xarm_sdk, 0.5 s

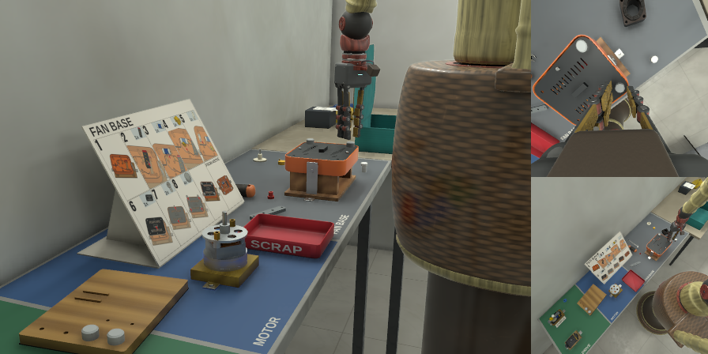R 439 -356 144, 0 0 -100, -47 -88 0, 31. Base. Camera -88 995 414, 49 -83 -27, -86 -51 0
arm.set_servo_cartesian([438.8, -355.9, 144.0, -179.8, -0.2, -27.9])
arm.set_gripper_position(198)
base.move(0.0, 0.0, 0.0)

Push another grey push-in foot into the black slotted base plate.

arm.set_servo_cartesian([448.8, -256.9, 173.6, -179.8, 0.0, -27.9])
base.move(0.0, -0.1, 0.0)
